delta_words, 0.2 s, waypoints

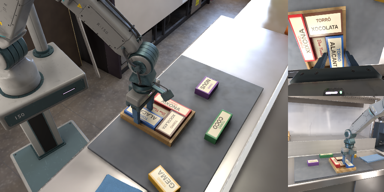R -8 628 527, -1 100 1, -59 0 -81, 60. Camera 680, -1 72 69, 100 1 0

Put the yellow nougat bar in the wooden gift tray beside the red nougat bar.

R right 1 up 17 near 3 tipaway 0
